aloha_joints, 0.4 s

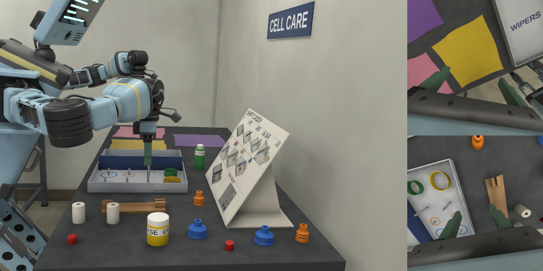R joints 113 69 -77 120 94 -99 61, 425 -336 132, 0 0 -100, -17 -98 0, 64. L joints 118 52 -71 108 -82 109 -173, 468 268 207, 0 -1 -100, -77 -64 1, 110. Torso joints 409. Base. Camera 251 -1420 462, 30 93 -22, 95 -30 5
[2.065, 0.908, -1.233, 1.884, -1.424, 1.905, -3.016, 1.00, 1.965, 1.201, -1.336, 2.086, 1.633, -1.732, 1.060, 0.58, 0.409, 0.000, 0.000, 0.000]

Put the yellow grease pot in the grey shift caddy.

[2.065, 0.907, -1.233, 1.883, -1.425, 1.906, -3.016, 1.00, 1.931, 1.364, -1.304, 1.994, 1.619, -1.738, 0.804, 0.66, 0.409, 0.000, 0.000, 0.000]
